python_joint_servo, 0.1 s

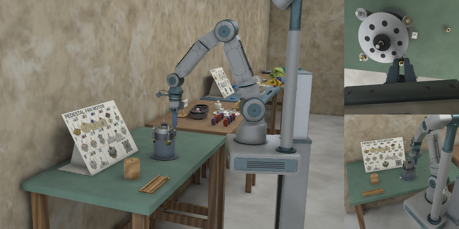R joints -2 15 -19 126 8 40 -17, 433 -100 990, 1 0 -100, -9 -100 0, 10. Torso joints 549. Base. Camera 305 1854 1450, 7 -98 -21, -100 -7 1
arm.servo_j([-0.039, 0.265, -0.338, 2.194, 0.138, 0.693, -0.299])
arm.gripper.move(0.010)
torso.move(0.549)
base.move(0.000, 0.000, 0.000)

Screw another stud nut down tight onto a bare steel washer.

arm.servo_j([-0.122, 0.270, -0.430, 2.197, 0.173, 0.689, 0.148])
arm.gripper.move(0.009)
